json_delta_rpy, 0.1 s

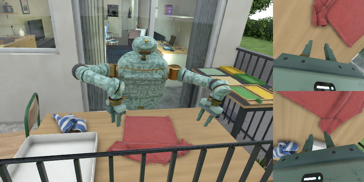R 581 -170 918, 0 -1 -100, 76 64 -1, 36. L 574 306 922, 0 -25 -97, -86 -49 12, 41. Base. Camera 1322 -114 1461, -90 6 -43, 4 100 4

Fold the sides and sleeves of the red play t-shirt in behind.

{"right": {"position": {"x": -4.6, "y": 5.8, "z": -0.3}, "rotation": {"roll": 0.2, "pitch": 0.2, "yaw": 1.0}}, "left": {"position": {"x": 1.1, "y": -0.6, "z": -0.8}, "rotation": {"roll": 0.2, "pitch": 0.2, "yaw": 1.5}}}
